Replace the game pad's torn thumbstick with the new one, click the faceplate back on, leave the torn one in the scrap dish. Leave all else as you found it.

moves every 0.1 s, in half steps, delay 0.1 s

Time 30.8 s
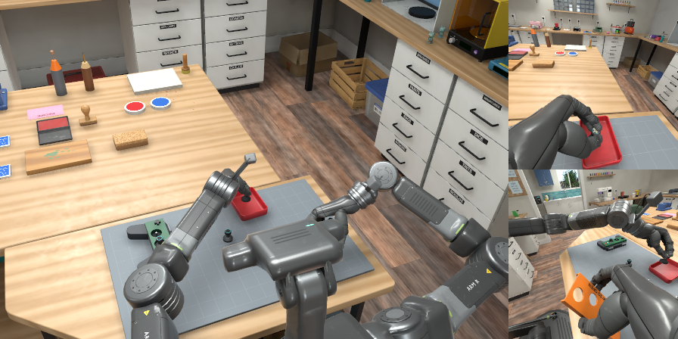C538 R545710447481574436404500528053t516513624i524581626m507581626r490543555l478542551e635697427 L500724512554576535554501416006t516464624i523447624m507438626r490457556l478459551e456698402

hold
L501496496
hold
hold
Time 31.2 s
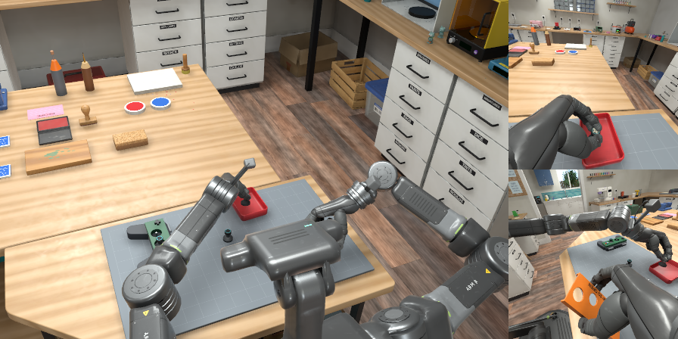C538 R545710447481574436404500528053t516513624i524581626m507581626r490543555l478542551e635698427 L499726512554576536555501416006t516464624i523447624m507438626r490457556l478459551e455699401

L499514497e504500501
L498530496i500501500e502502501
L498534496e502504501
L498528496e503504502
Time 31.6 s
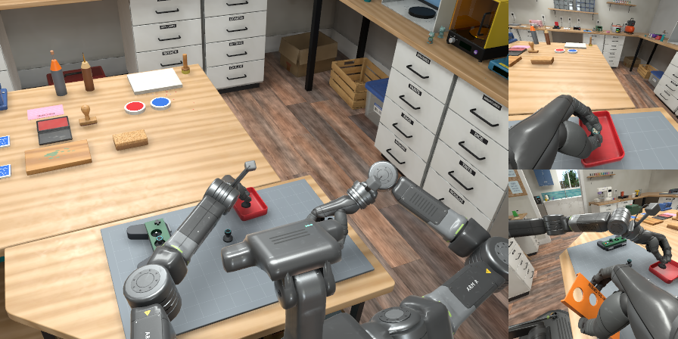C538 R545710447481574436404500528053t516513624i524581626m507581626r490543555l478542551e635697427 L499729512554576536555501416006t516464624i523447624m507438626r490457556l478459551e455699401

L499514497
L499504497
hold
hold
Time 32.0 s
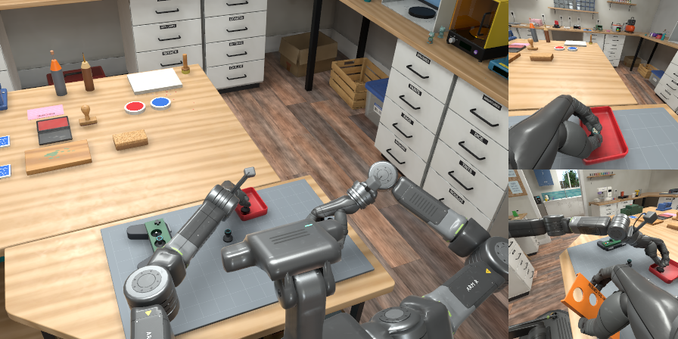C538 R545710447481574436404500528053t516513624i524581626m507581626r490543555l478542551e635697427 L499733513554576536555501416006t516464624i523447625m507438626r490457556l478459551e455700401

hold
Lt498487495m499513494
Lt499493498m500507497
Lt501500500i500499500m501500500
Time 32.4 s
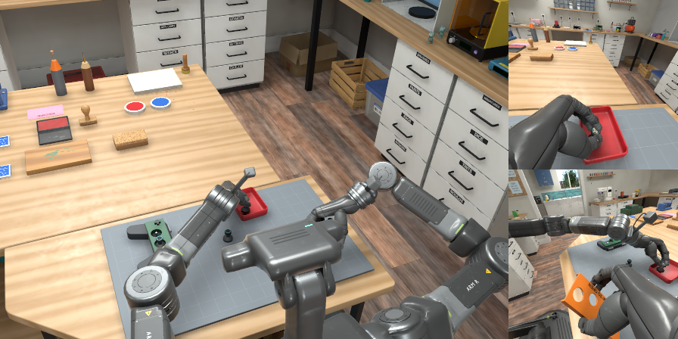C538 R545710447481574436404500528053t516513624i524581626m507581626r490543555l478542551e635697427 L499733512554576536555501416006t516464624i523447625m506438626r490457556l478459551e455700401

Lt500501500m500499500
Lt500501500i500498500m500499500
Lt500502500i500497500m500498500
Lt500502500i500496501m500497500
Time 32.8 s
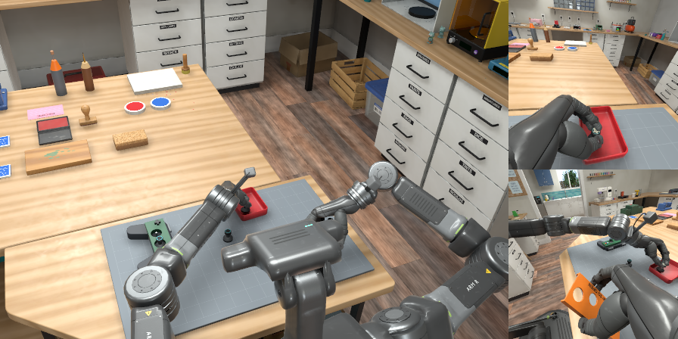C538 R545710447481574436404500528053t516513624i524581626m507581626r490543555l478542551e635697427 L499733512554576536555500416010t516466624i523446624m507436626r490457556l478459551e455700401

Lt499509500i501486501m500492500r500501504l500500502
Li501483500m499492499l500501503
Li500484500m500496499r500502507l501502506
Lr500500504l500501504
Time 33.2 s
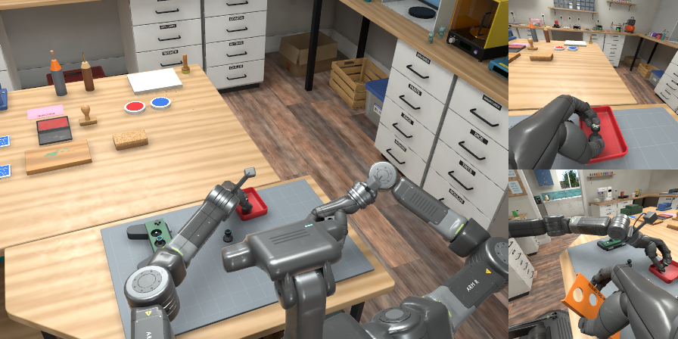C538 R545710447481574436404500528053t516513624i524581626m507581626r490543555l478542551e635697427 L499734512554576536555500416029t515474624i524431625m506428625r490458559l478459553e455700401

L499486494i500501500m500503500r500499503l500500503
L497468491i500504500m500503500r500500502l500500502
L493446485499504502500i500504500e483460496
L489430478498510506500e474448492
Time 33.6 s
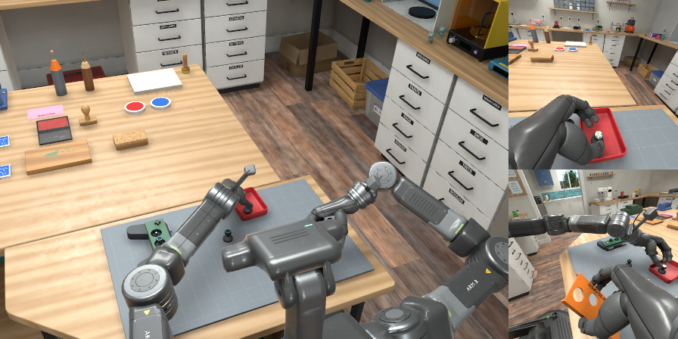C538 R545710447481574436404500528053t516513624i524581626m507581626r490543555l478542551e635697427 L499729511554577535554500416030t515475624i524430625m507430625r490459564l478460558e453697401

L487432474499518512500r500501501l501500501e474454492
L488450475501526516500
L490470479502530518500r500501501l500500501
L489482480501532520500
